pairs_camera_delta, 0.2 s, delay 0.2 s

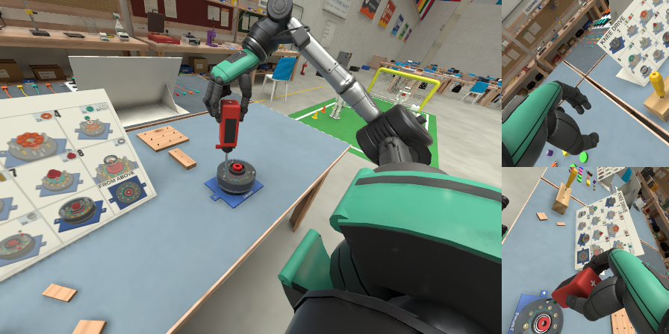R -54 -123 431, -15 78 61, -86 21 -47, 34, tips 27 21 124, 22 72 125, 5 67 125, -10 43 56, -22 42 51. L -509 179 -162, -24 66 71, 46 73 -52, 40, tips 15 -19 125, 23 -75 126, 6 -74 125, -10 -41 66, -21 -39 60. Base. Head -50 31. Camera 1240, 16 -78 -61

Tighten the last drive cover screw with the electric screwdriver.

R: position x=+0 y=-1 z=-1 rotation rx=+0.0 ry=+0.4 rz=-0.4 grip=-14 thumb thumb_x=-7 thumb_y=+40 thumb_z=-15 index index_x=-1 index_y=-22 index_z=-7 middle middle_x=+0 middle_y=-15 middle_z=-7 ring ring_x=+0 ring_y=+0 ring_z=+0 little little_x=+0 little_y=+0 little_z=+0 | L: position x=+0 y=+0 z=+0 grip=-1 thumb thumb_x=+0 thumb_y=+0 thumb_z=+0 middle middle_x=-1 middle_y=+0 middle_z=+0 ring ring_x=+0 ring_y=+0 ring_z=+0 little little_x=+0 little_y=+0 little_z=+0 | head pan=+0.1 tilt=+0.0
